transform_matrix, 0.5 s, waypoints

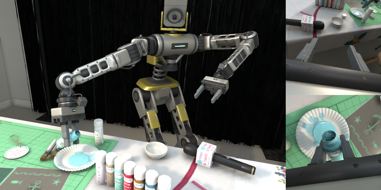R 427 -695 74, 39 -7 -92, 52 -81 28, 31. L 465 -126 159, 28 -86 -42, -95 -31 0, 70. Camera 1096 -809 481, -81 47 -34, 49 87 3
right matrix: 0.760 0.522 0.388 0.427 0.588 -0.806 -0.067 -0.695 0.278 0.279 -0.919 0.074; gripper: 0.031
left matrix: 0.128 -0.951 0.282 0.465 -0.403 -0.310 -0.861 -0.126 0.906 -0.004 -0.423 0.159; gripper: 0.070

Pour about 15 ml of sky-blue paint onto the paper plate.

right matrix: 0.612 0.410 0.676 0.474 0.411 -0.896 0.172 -0.608 0.676 0.173 -0.716 0.109; gripper: 0.027
left matrix: 0.128 -0.951 0.282 0.465 -0.403 -0.310 -0.861 -0.126 0.906 -0.003 -0.422 0.159
